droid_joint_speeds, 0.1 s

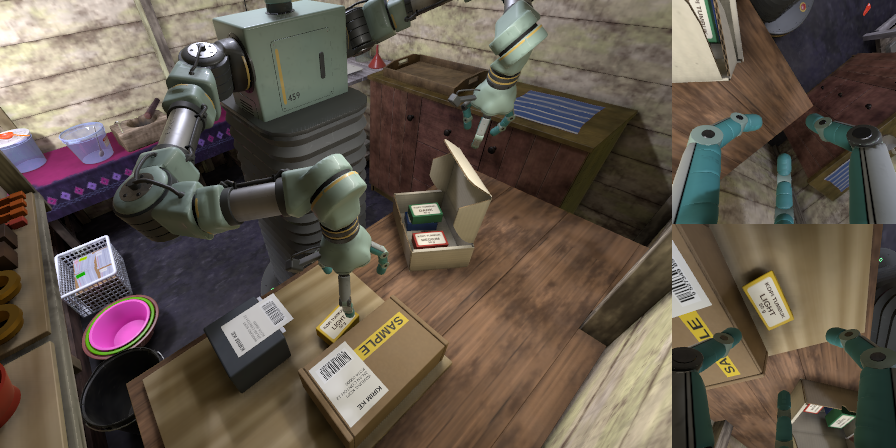R joints 72 42 -70 97 119 -114 -44, 522 -213 940, 1 11 -99, -70 71 7, 105, tips 0 -61 146, 52 30 147, -52 30 147. L joints 121 39 -128 105 145 -104 81, 439 285 1036, -22 22 -95, -97 6 24, 57, tips 0 37 147, 31 -18 146, -32 -18 146. Torso joints 396. Base. Camera 809 -439 1435, -60 42 -68, 62 78 -6

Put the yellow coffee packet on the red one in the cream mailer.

[-0.05, 0.22, 0.04, -0.01, 0.08, 0.05, -0.11, 0.26, 0.000, 0.000, 0.000, 0.000, 0.000, 0.000, 0.000, 0.000, 0.000, -0.01, 0.00, 0.00, -0.01, 0.00, 0.00, -0.01, 0.60, 0.000, 0.000, 0.000, 0.000, 0.000, 0.000, 0.000, 0.000, 0.000, 0.000, 0.000, 0.000, 0.00]
